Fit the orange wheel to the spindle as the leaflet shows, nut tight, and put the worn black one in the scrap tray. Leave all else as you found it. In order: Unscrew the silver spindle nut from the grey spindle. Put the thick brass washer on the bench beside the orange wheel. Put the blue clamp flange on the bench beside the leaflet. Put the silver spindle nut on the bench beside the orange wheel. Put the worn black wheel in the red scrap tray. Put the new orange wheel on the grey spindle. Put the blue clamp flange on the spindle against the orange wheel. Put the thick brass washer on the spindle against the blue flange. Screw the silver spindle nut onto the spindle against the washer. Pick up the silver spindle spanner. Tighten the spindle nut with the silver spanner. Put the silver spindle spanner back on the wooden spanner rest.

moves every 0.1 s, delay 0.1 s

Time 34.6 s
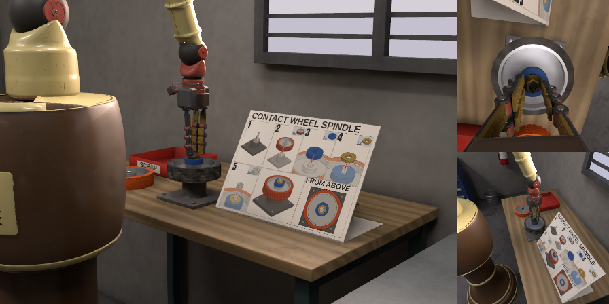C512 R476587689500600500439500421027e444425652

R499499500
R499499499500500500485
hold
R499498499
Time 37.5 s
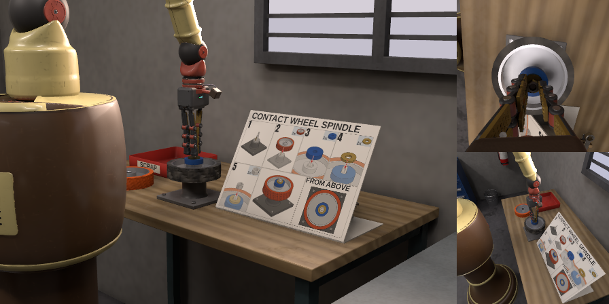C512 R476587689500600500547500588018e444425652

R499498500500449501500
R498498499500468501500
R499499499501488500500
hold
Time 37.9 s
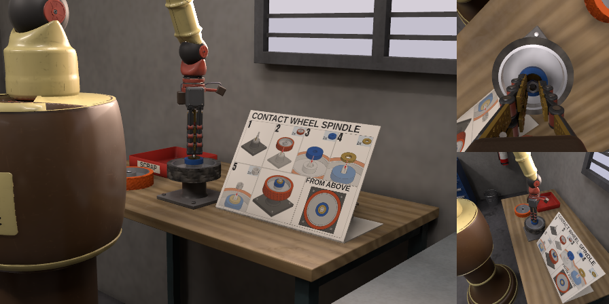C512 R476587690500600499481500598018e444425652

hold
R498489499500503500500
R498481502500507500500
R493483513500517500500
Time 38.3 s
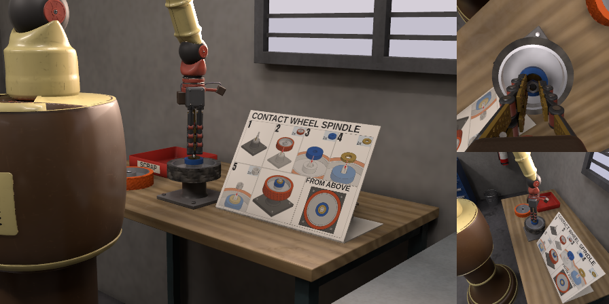C512 R476586690500600500481500598018e444424651

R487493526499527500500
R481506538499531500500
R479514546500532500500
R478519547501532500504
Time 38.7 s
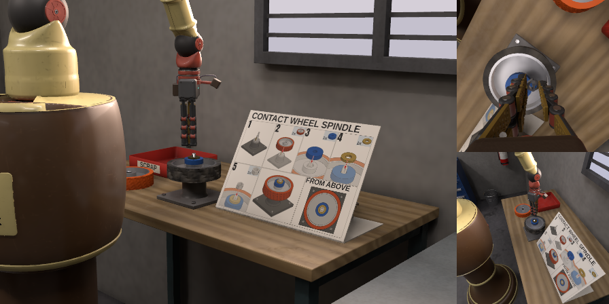C512 R471582700500600499515500599019e440424656

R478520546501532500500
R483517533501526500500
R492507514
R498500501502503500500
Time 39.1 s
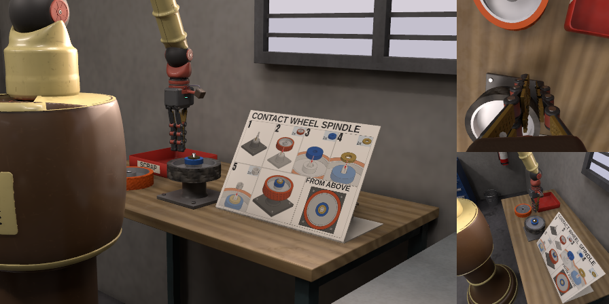C512 R463591719500600499556501583013e436434668

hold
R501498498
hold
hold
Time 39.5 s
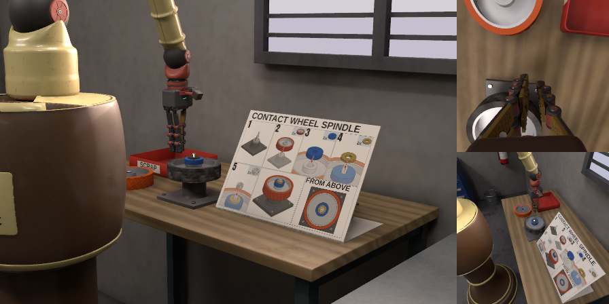C512 R462591719500600500558500582013e436434668

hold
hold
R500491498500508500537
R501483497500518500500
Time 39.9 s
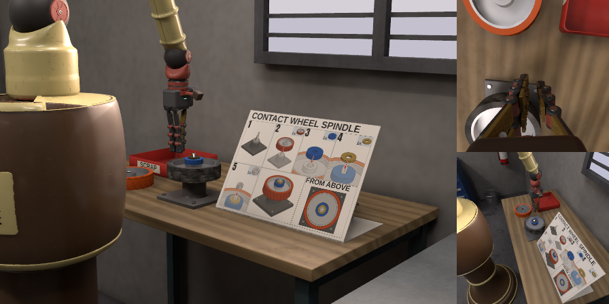C512 R462592719500600500558500582013e436434669

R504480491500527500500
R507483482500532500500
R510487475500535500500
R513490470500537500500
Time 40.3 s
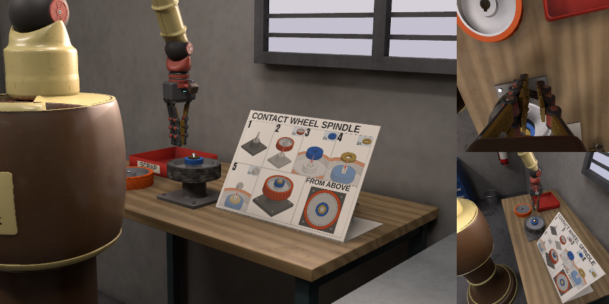C512 R464585716500600500583500556015e435429664

R514492468499537500500
R514493468499537500500
R513493469499537500500
R513493469500537500500
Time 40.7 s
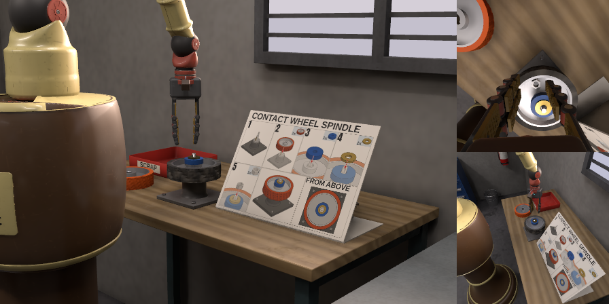C512 R470582703500600500600500504047e439424656

R513494471500536500500
R510498474499535500500
R506507485499531500500
R502516494499525500500
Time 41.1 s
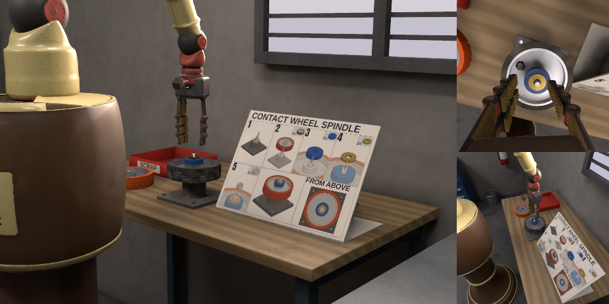C512 R475580691499600501588501452050e442421649

R500518498499515499500
R499515499500507499500
R498511499
R499506498
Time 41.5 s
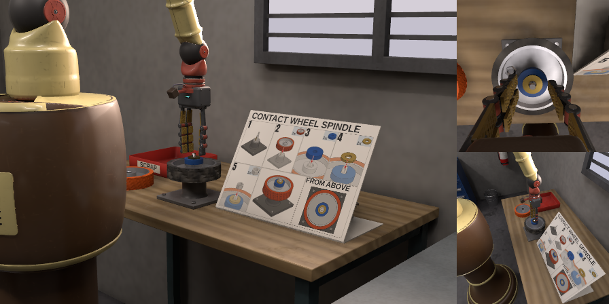C512 R476588690500600500573500431050e445426652

R499502499
R499500499
hold
hold
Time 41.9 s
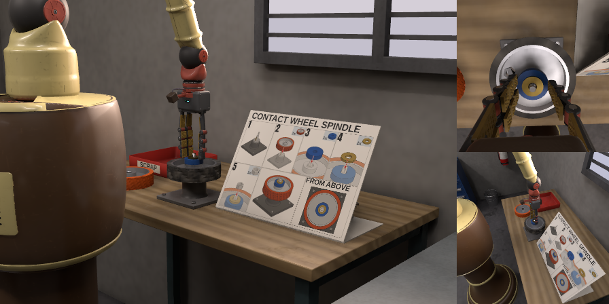C512 R476590689500600500573500431050e446427653

R499498499500500500479
hold
hold
hold
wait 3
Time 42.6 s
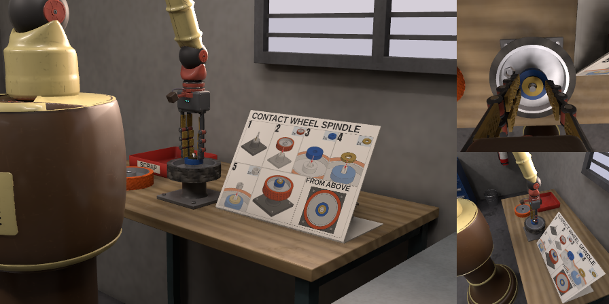C512 R476590689500600500573500431038e446427653

hold
hold
R499499500500500500492
hold
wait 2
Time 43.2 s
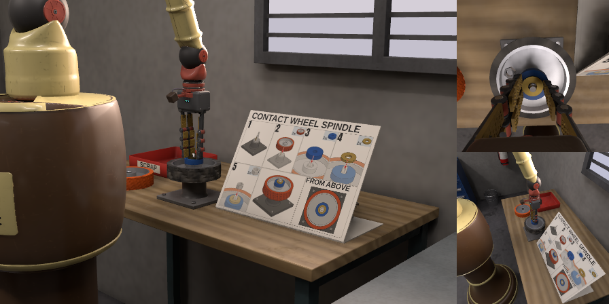C512 R476590690500600500573500431034e445427653

hold
hold
hold
R500492499
R500484499
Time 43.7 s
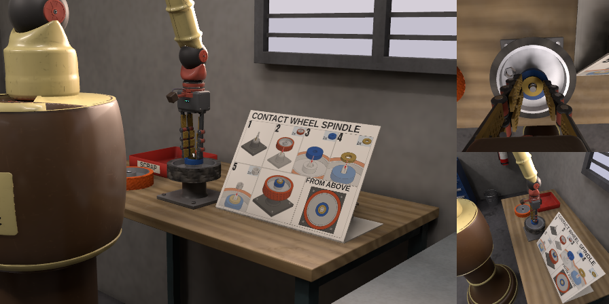C512 R476590690500600500573500431034e446427653

R499477499
R496476498
R482484493
R466496487
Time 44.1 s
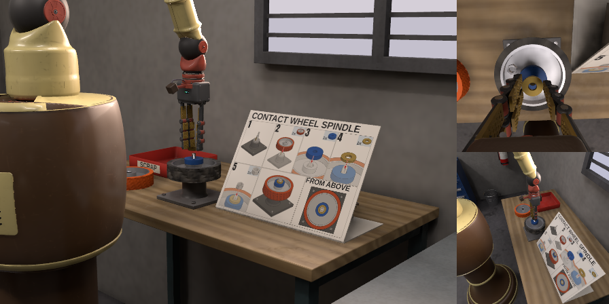C512 R476582689500600501573500431034e443422649

R454507483
R451512483
R450515485
R451515491
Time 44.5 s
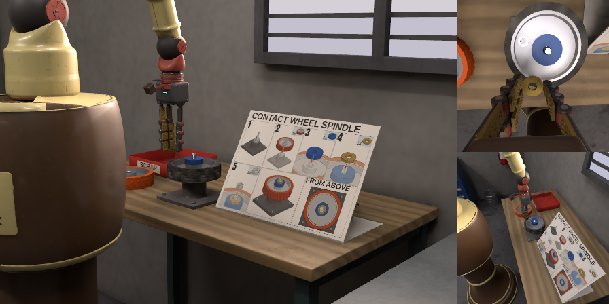C512 R459584683501600500573500431034e435419649

R453515504
R456516518
R462521527
R470528529
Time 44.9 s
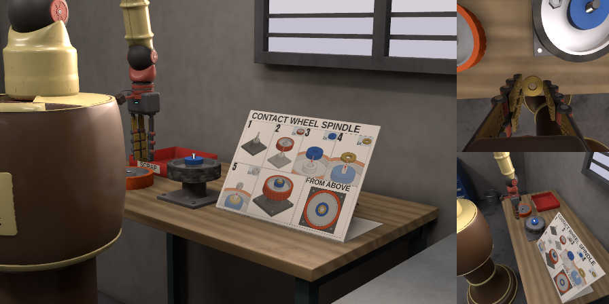C512 R439591685501600500573499431034e425423656

R481537521
R490542511
R497540503
R501533499
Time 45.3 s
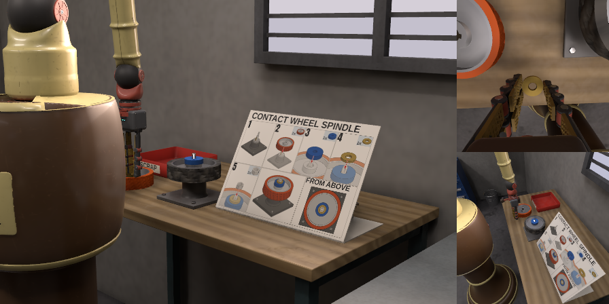C512 R429607694500600499573499431034e421436670

R501523498
R501515499
R501510500
R501509499500500500516
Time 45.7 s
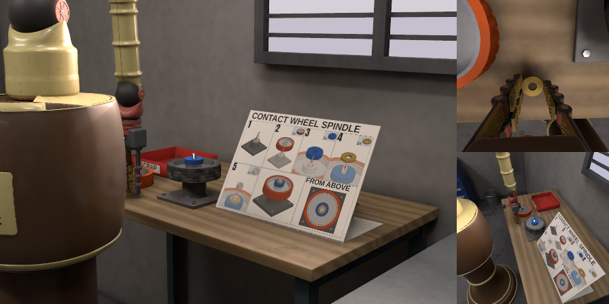C512 R429618694500600500573500431034e423447674

hold
hold
hold
R500499498
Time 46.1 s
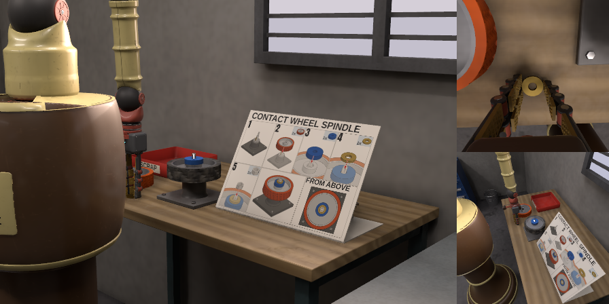C512 R429621694500600500573500431037e423449676

hold
hold
hold
R500487499500500500520
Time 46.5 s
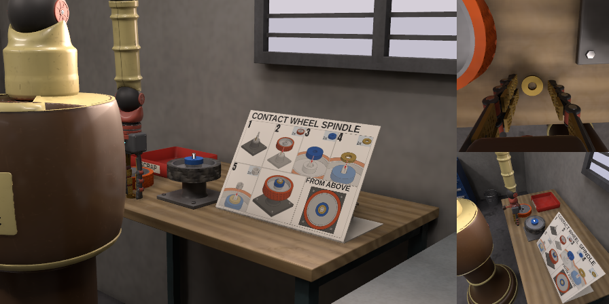C512 R429621694500600500573500431050e423449676

R501474499
R501461500
R501454499
R501448500
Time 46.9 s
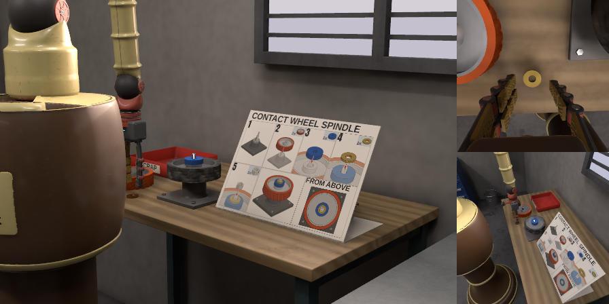C512 R429609694500600500573500431059e422441672

R503447499
R511449498
R521453497
R534463496
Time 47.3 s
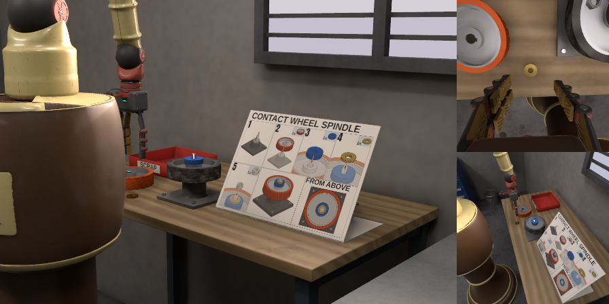C512 R432588694500600501573500431070e419423660

R544475495
R551487494
R553495494
R554498494
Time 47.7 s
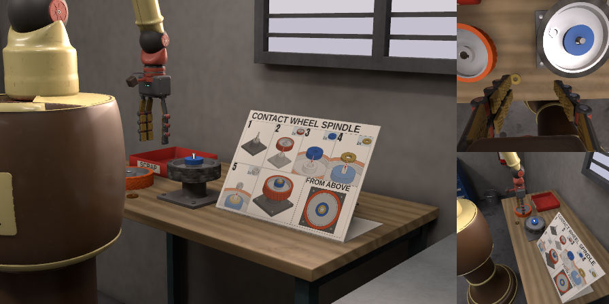C512 R450579692499600500573501431070e427416651

R552500494
R548503493
R542508494
R526517496
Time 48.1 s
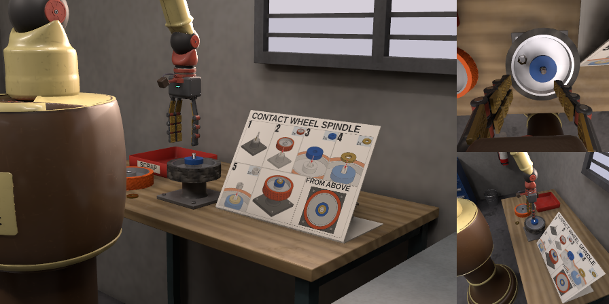C512 R472580690499600500573501431070e439419649

R509524499
R499524499
R498518500
R499512499
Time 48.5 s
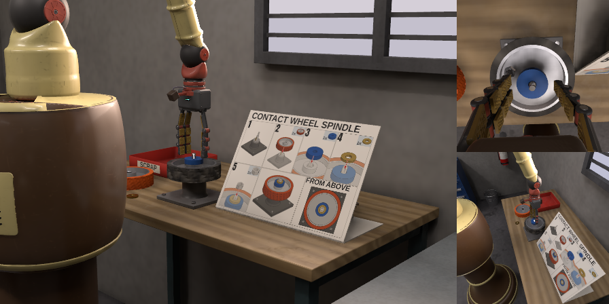C512 R476590689499600500573500431070e445427652

R499508498
R500503499
hold
hold
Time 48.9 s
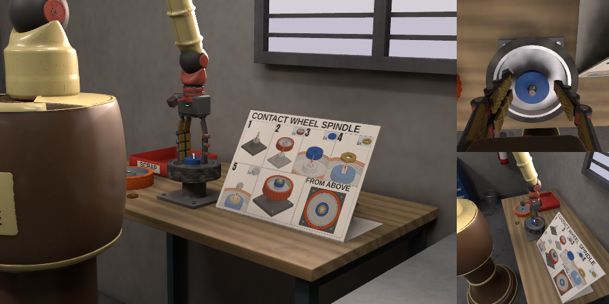C512 R476593689500600500573500431070e447430654

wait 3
R498499499
hold
hold
R499498499
hold
R499498499500500500477
hold
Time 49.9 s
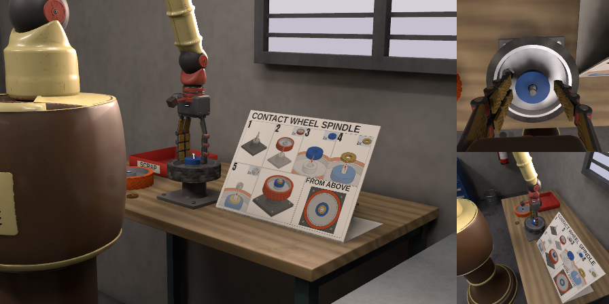C512 R476593689500600500573500431070e447430654

hold
hold
hold
hold
hold
